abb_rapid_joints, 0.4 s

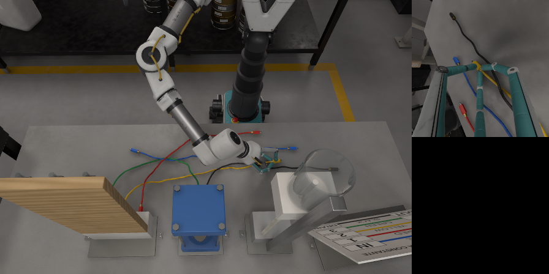R joints 71 34 -99 74 -55 52 -85, 536 46 792, -16 65 -74, 18 -72 -67, 10, tips 0 -16 199, 8 3 198, -8 3 198. Torso joints 355. Base. Camera 980 -196 1738, -50 -2 -87, -4 100 0
MoveAbsJ [71.2,33.5,-99.2,73.7,-54.8,52.1,-85.3], vmax, fine, tool0;
g_MoveTo 9.8;
Set_thumb [0.0,-16.4,199.4];
Set_index [8.3,3.0,198.0];
Set_middle [-8.1,2.9,197.8];
Set_torso [354.8];
Set_base [0.0,0.0,0.0];

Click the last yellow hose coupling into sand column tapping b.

MoveAbsJ [71.2,33.5,-99.2,73.7,-54.8,52.0,-85.2], vmax, fine, tool0;
g_MoveTo 0.0;
Set_thumb [0.0,-16.4,199.2];
Set_index [-4.4,1.0,194.2];
Set_middle [4.9,0.4,194.0];
Set_base [0.1,0.0,0.0];
